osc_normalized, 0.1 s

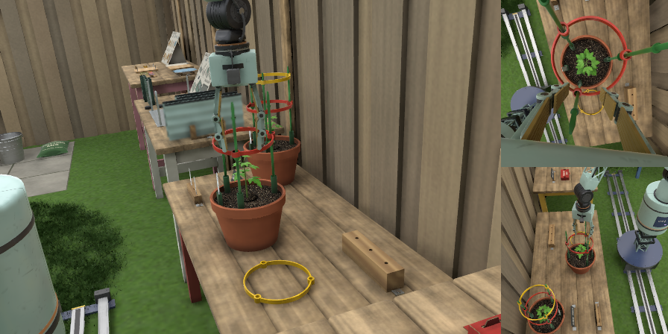R 276 -645 344, 1 0 -100, -34 -94 0, 83. Base. Camera -845 -318 699, 90 -28 -35, -32 -94 -8

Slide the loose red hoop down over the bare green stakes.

[0.000, 0.000, 0.062, 0.000, 0.000, 0.000, 0.03, 0.000, 0.000, 0.000]
